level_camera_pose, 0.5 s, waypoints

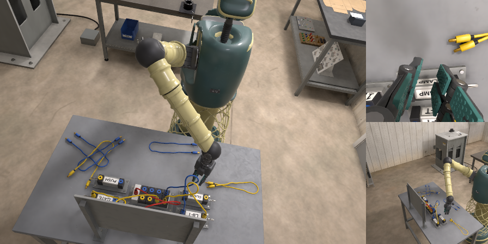R 219 1194 574, -7 99 -11, 85 1 -53, 25. Base. Camera 1299, 9 79 61, 99 -11 0
R555799393493599489585501447025 B500500500

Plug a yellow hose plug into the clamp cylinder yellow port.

R587803397523597511544500410025
